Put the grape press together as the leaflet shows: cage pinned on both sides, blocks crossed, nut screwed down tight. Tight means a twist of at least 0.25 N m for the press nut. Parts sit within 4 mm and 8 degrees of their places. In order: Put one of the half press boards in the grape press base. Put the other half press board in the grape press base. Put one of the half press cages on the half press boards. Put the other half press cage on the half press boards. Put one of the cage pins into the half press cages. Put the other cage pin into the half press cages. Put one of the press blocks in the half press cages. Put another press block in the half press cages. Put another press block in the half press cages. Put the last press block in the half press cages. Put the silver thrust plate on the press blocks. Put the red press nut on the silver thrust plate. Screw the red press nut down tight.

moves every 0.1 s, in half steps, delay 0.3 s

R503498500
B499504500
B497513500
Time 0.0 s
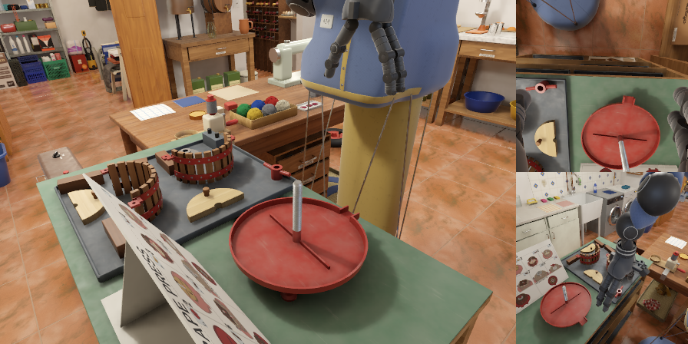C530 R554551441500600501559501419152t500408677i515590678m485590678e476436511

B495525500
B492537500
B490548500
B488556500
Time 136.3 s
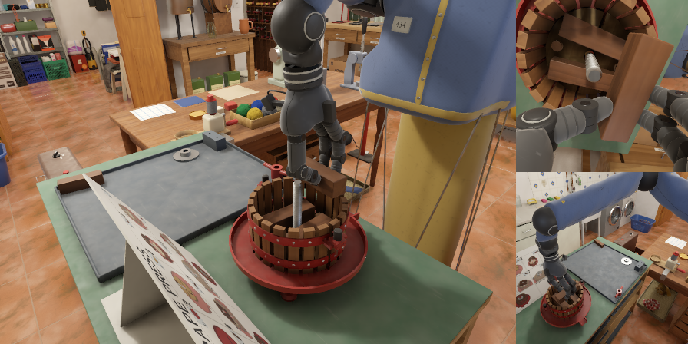C530 R522583383513599506564487576032t500500670i515558678m485550679e489465482

hold
hold
R501498502
hold
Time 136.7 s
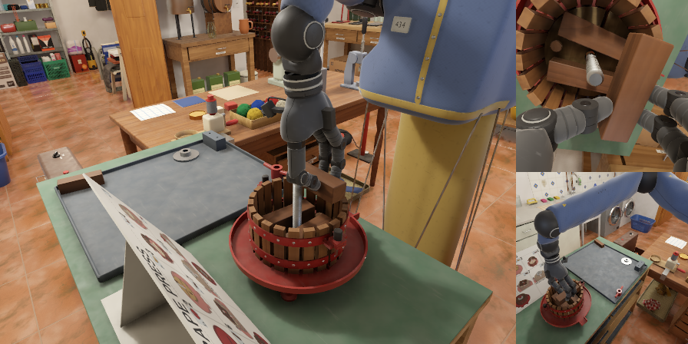C530 R522585383513599505564487576032t500500670i515558678m485550679e488466482

hold
hold
R494502499502504499500
R488508496502506499500
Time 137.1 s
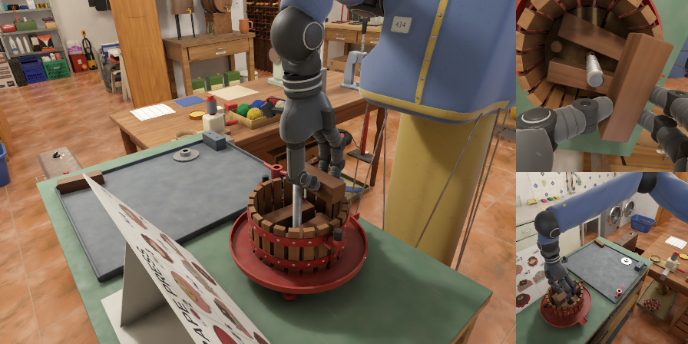C530 R522585383513599505564488576032t500500670i515558678m485550679e488466482

R489516498502504499500
R497520500
R503532500
R504540499
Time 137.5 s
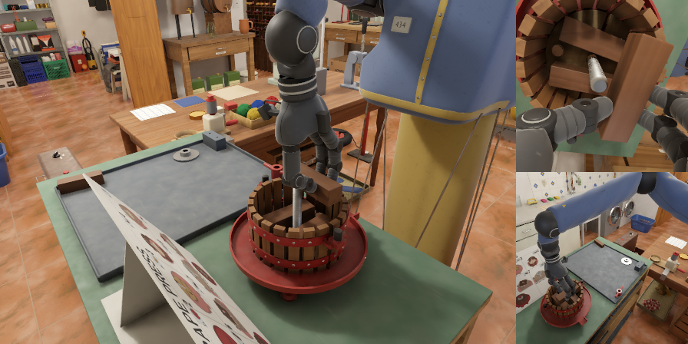C530 R520586383514599505566487574032t500500670i515558678m485550679e488467482

R504544499
R504538499
R504530499
R503522500
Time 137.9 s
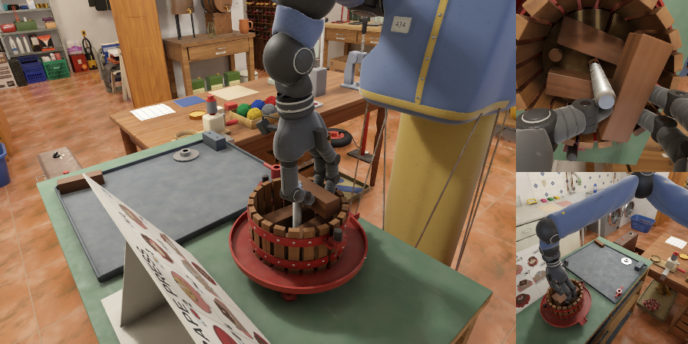C530 R519594383514599506566486574032t500500670i515558678m485550679e487472481

hold
hold
hold
hold
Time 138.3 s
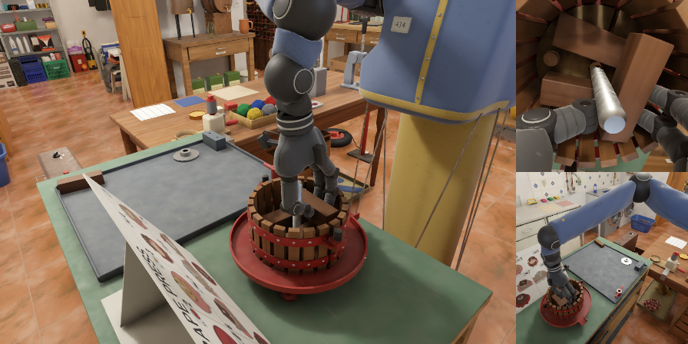C530 R519600383514599506566486574031t500500670i515558678m485550679e486476479

Rt500504498i500496500m500496500
hold
hold
Rt500498501i500499500m500499500
Ri500499500
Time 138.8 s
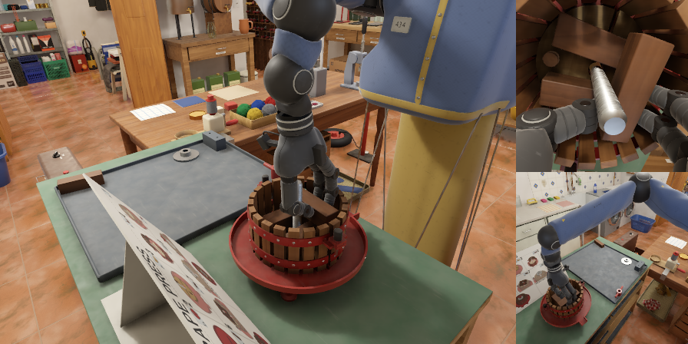C530 R519600383514599506566486574032t500500670i515558678m485551679e486476479

Rt500498501i500500501m500499500
Rt500497501i500499500m500499500
Rt500497501i500499500m500500499
Rt500497501m500500499
R504500499t500497501m500501500
Rm500500501
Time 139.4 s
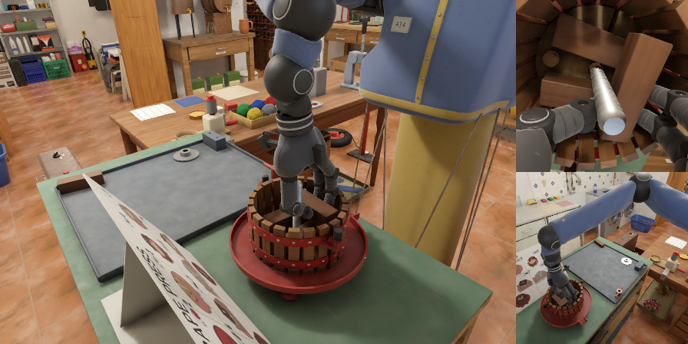C530 R519600383514599506566486574035t500497671i515558678m485550679e486476479

Rt500498501
hold
Rt500499501
Rt500499501
R503496500t500499501
R503484500t500499501
R503470500t500499501
R503454500t500499501
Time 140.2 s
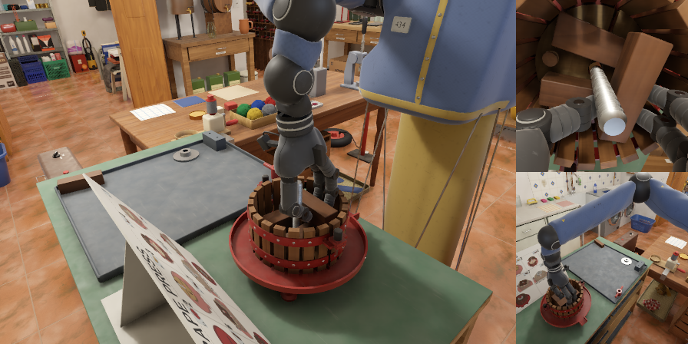C530 R520600383514599506566486574040t500492674i515558678m485550679e486477479

R506448501t500499501
R504464499t500499501
R503486500t500499501e506490498
Rt500499501
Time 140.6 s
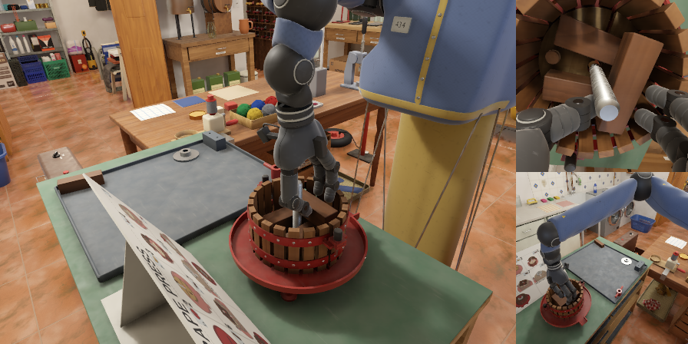C530 R520595383514599506566486574041t500490675i515558678m485550679e486473481

Rt500499501
hold
hold
hold
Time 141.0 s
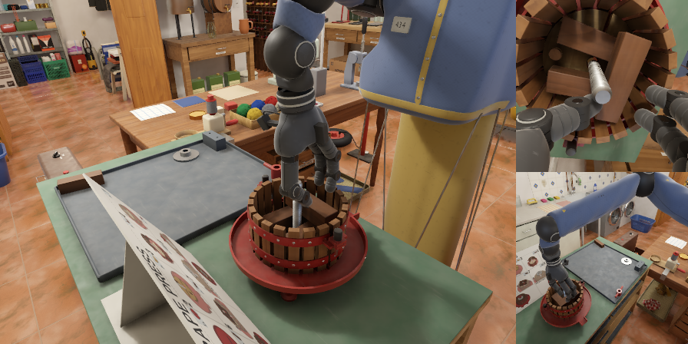C530 R520591383514599506566486574042t500489676i515558678m485550679e487470481

R504496499
hold
R504498499
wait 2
R503474500500498500500
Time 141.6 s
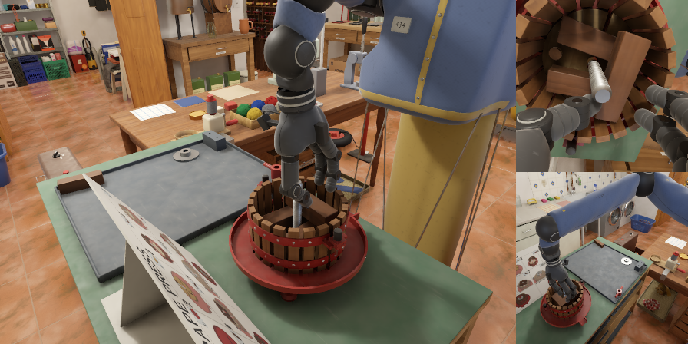C530 R520591383514599506566486574043t500488677i515558678m485550679e487470481

R503446500500496500500
R497418502501494502500
R487408509502490503500
R450430523501488504500
R416464540501488502500
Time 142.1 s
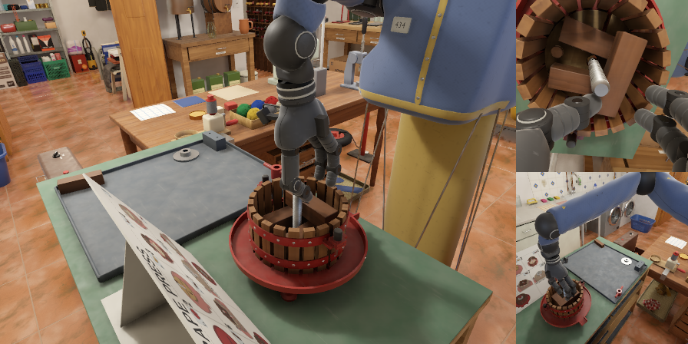C530 R520586383514599506565486575043t500488677i515558678m485550679e488467482

R389496551501486502500e477484543
R385510552502484503500
R386516551501484504500
R391514550501484504500
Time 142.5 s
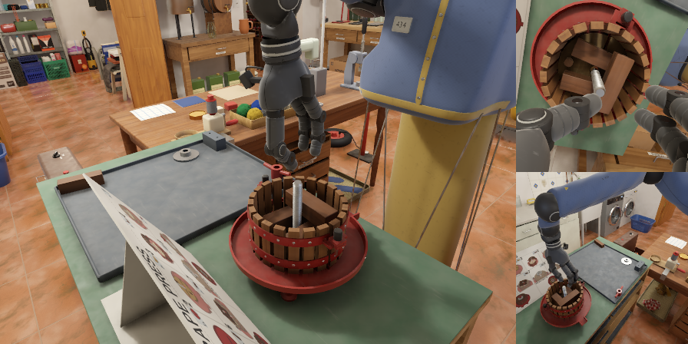C530 R510572388512599507559487580043t500488677i515558678m485550679e488457488

R392514552501482504500
R389514551502482506500
R389514551502482506500e489498522
R388514552500482507500e489498522
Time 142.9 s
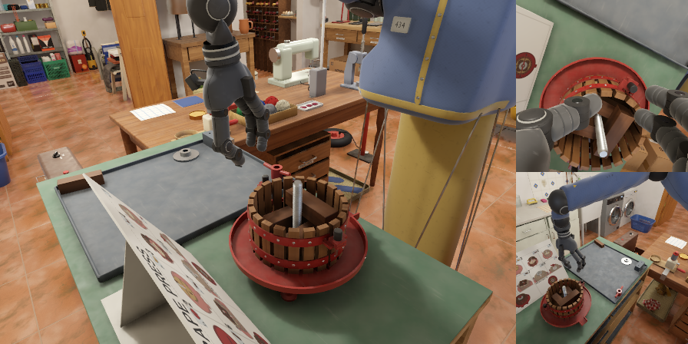C530 R486575399510599509550487586043t500488677i515558678m485550679e483455498

R389514551500480507500
R391514550499480506500
R389514551499480506500
R390514553500482507500e471534525
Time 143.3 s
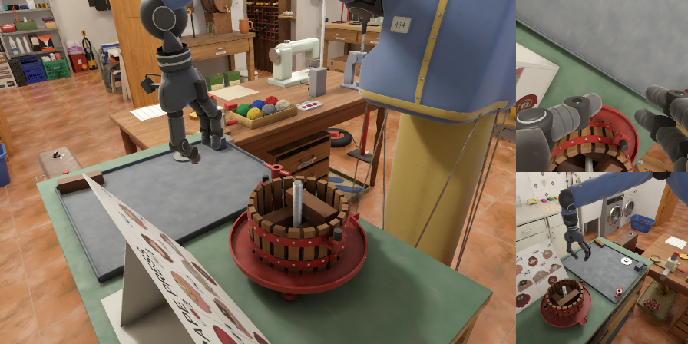C530 R462579411506599511538488592043t500488677i515558678m485550679e479454505

R390516553500482507500
R390516553499480506500e469544522
R389514551499480506500e472544520
R389514551499482506500e478540513
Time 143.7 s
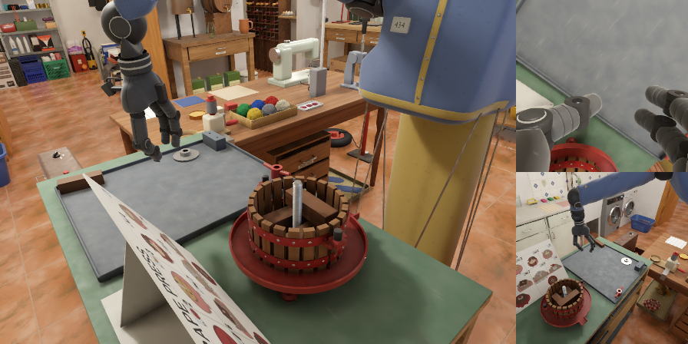C530 R438582422501599511524489596043t500488677i515558678m485550679e475457511

R391514550499482506500e476548512
R389512551499482506500e476552512
R389516554499482506500e479552505
R389514551499484506500e481558501
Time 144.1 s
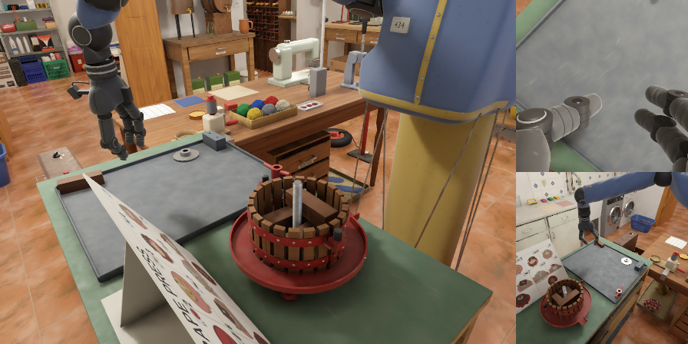C530 R414586433498599510511490599043t500488677i515558678m485550679e470464516

R390514553499484506500e483564493
R389516551499484506500e487572485
R393522549499486506500e492580474
R399534547499488506500e495588465
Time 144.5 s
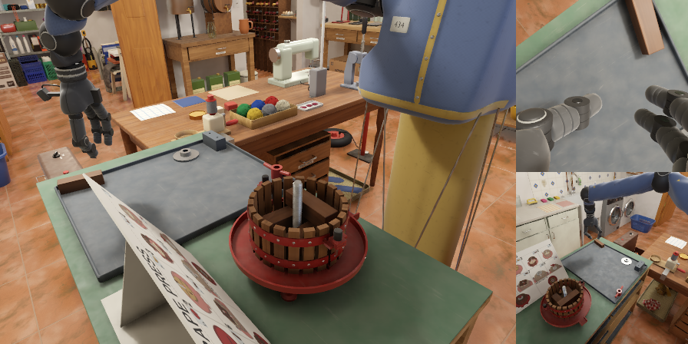C530 R391590444494599509498491600043t500488677i515558678m485550679e465473519

R429560535499488506500e493600469
R462582519499490506500
R489584508499494506500
R500562500500496503500
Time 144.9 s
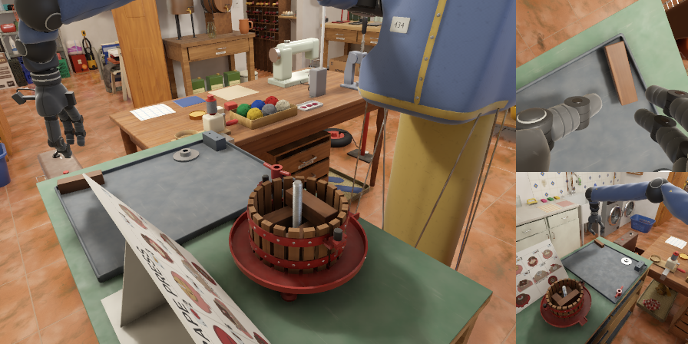C530 R368595455492599507488492599043t500488677i515558678m485550679e463487516

R506532498500498503500e501550484
Re502536486
R506498501
hold
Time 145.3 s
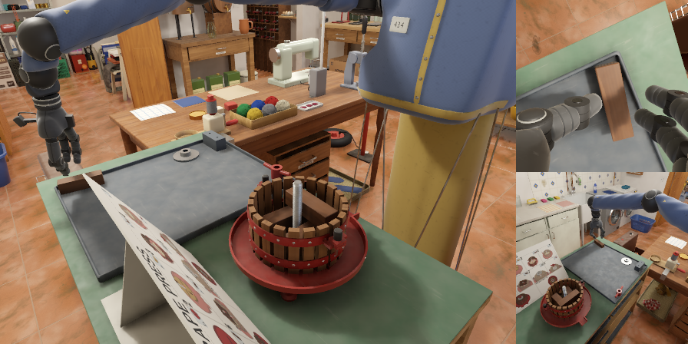C530 R362611458490599506483492598043t500488677i515558678m485550679e461499515

hold
hold
hold
R506496501
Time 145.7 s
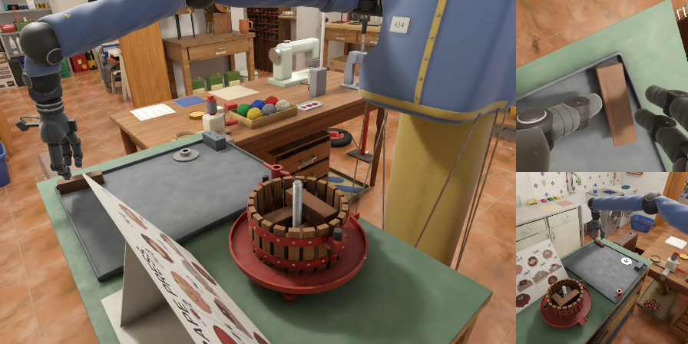C530 R362612458489599506482492598043t500488677i515558678m485550679e461501516

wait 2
Ri500495500m500507500
hold
Rm500506500
Rm500505499
Rm500505499
Rm500505499
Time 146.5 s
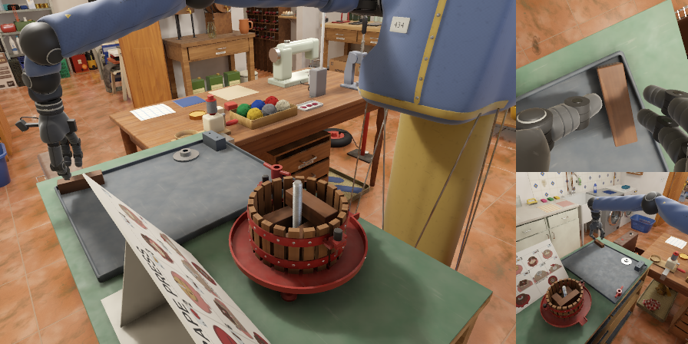C530 R362612458489599506482492598044t500488677i515554678m485555679e461501516

hold
hold
hold
R507508503
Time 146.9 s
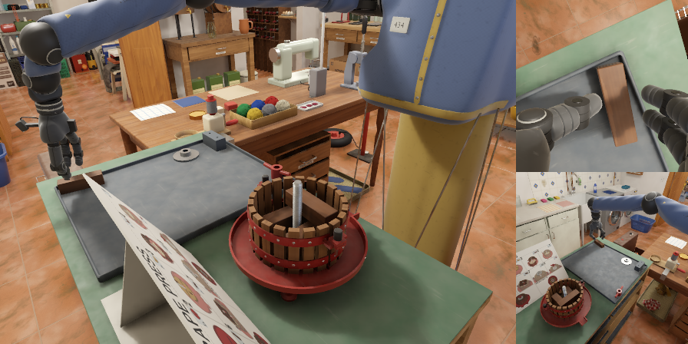C530 R362612458489599506482492598046t500488677i515553678m485561678e461501516

R508520504499500498500
R508530504
R507534503497500500500
R506530501498500501500e501550487
R504522502
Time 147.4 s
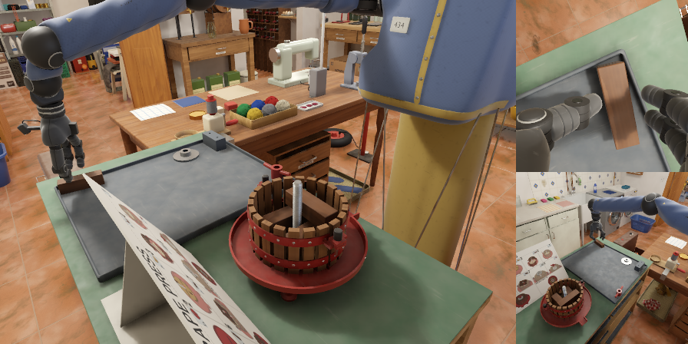C530 R362615458490599505482493598047t500488677i515553678m485562678e461503516

R506510501
hold
hold
R507496503
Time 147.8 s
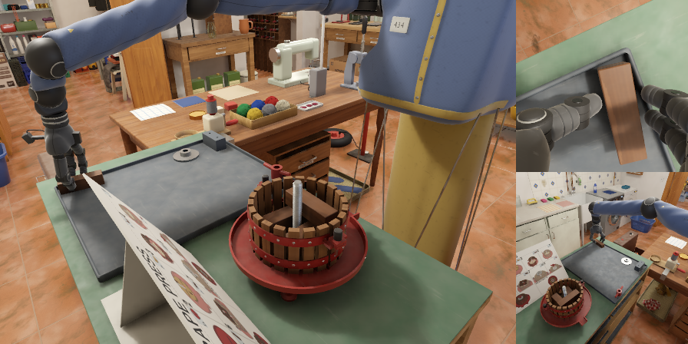C530 R362622458490599505482494598047t500488677i515553678m485562678e460508516

hold
hold
Rt500509495i500494500m500493500
Ri500493500
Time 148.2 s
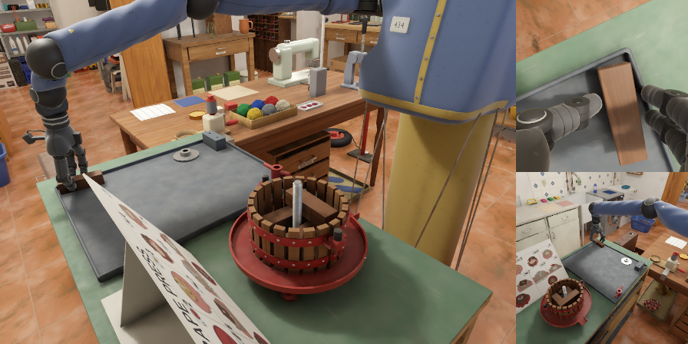C530 R362622458489599505482494598047t500488677i515553678m485562678e460508517

Rt500508496i500494500m500493500
Rt500506497i500494500m500493500
Rt500508496i500494500m500493500
Rt500509495
